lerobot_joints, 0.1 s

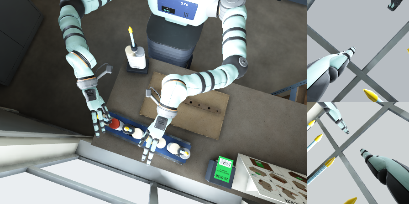R joints 100 55 -64 74 93 -50 32, 698 -113 419, 41 23 -88, 77 44 47, 24, tips 46 87 62, 22 118 85, 3 129 86. L joints 99 37 -53 68 61 -81 75, 724 87 420, 47 0 -88, -88 1 -47, 25, tips 46 -87 62, 23 -121 81, 4 -128 86. Torso joints 229. Base. Camera 721 90 1061, -20 -7 -98, -31 95 0
{"right_j1.pos": 99.9, "right_j2.pos": 54.7, "right_j3.pos": -63.5, "right_j4.pos": 74.1, "right_j5.pos": 92.5, "right_j6.pos": -49.9, "right_j7.pos": 32.0, "right_grip.pos": 29, "right_thumb_x.pos": 46.4, "right_thumb_y.pos": 87.2, "right_thumb_z.pos": 62.3, "right_index_x.pos": 21.9, "right_index_y.pos": 117.7, "right_index_z.pos": 85.0, "right_middle_x.pos": 3.4, "right_middle_y.pos": 129.2, "right_middle_z.pos": 85.6, "left_j1.pos": 98.9, "left_j2.pos": 37.3, "left_j3.pos": -52.9, "left_j4.pos": 68.3, "left_j5.pos": 60.9, "left_j6.pos": -81.4, "left_j7.pos": 74.7, "left_grip.pos": 31, "left_thumb_x.pos": 46.2, "left_thumb_y.pos": -87.3, "left_thumb_z.pos": 62.3, "left_index_x.pos": 22.9, "left_index_y.pos": -120.9, "left_index_z.pos": 81.0, "left_middle_x.pos": 3.8, "left_middle_y.pos": -128.4, "left_middle_z.pos": 85.7, "t1.pos": 229.3, "forward.pos": 0.0, "left.pos": 0.0, "turn_left.pos": 0.0}

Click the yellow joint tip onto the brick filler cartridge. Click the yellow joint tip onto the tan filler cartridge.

{"right_j1.pos": 100.5, "right_j2.pos": 55.7, "right_j3.pos": -63.4, "right_j4.pos": 75.5, "right_j5.pos": 93.2, "right_j6.pos": -51.1, "right_j7.pos": 33.2, "right_grip.pos": 30, "right_thumb_x.pos": 46.3, "right_thumb_y.pos": 87.2, "right_thumb_z.pos": 62.3, "right_index_x.pos": 22.1, "right_index_y.pos": 120.1, "right_index_z.pos": 81.5, "right_middle_x.pos": 3.9, "right_middle_y.pos": 128.3, "right_middle_z.pos": 86.4, "left_j1.pos": 99.6, "left_j2.pos": 38.1, "left_j3.pos": -52.9, "left_j4.pos": 69.8, "left_j5.pos": 62.5, "left_j6.pos": -83.3, "left_j7.pos": 75.7, "left_grip.pos": 31, "left_thumb_x.pos": 46.2, "left_thumb_y.pos": -87.2, "left_thumb_z.pos": 62.4, "left_index_x.pos": 22.9, "left_index_y.pos": -120.9, "left_index_z.pos": 81.1, "left_middle_x.pos": 3.9, "left_middle_y.pos": -127.8, "left_middle_z.pos": 86.1, "t1.pos": 229.4, "forward.pos": 0.1, "left.pos": 0.0, "turn_left.pos": 0.0}
